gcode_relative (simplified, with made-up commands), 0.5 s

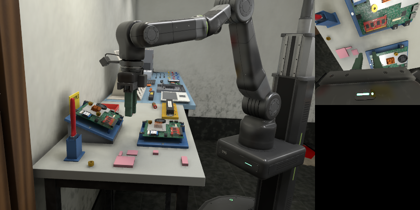R 658 -32 108, 0 0 -100, -70 -72 0, 28. Camera 988 629 309, -53 -82 -24, -85 53 4

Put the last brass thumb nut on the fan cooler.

G91 G1 X69.5 Y39.3 Z0.1 A-0.3 B0.1 C47.6 S28.4
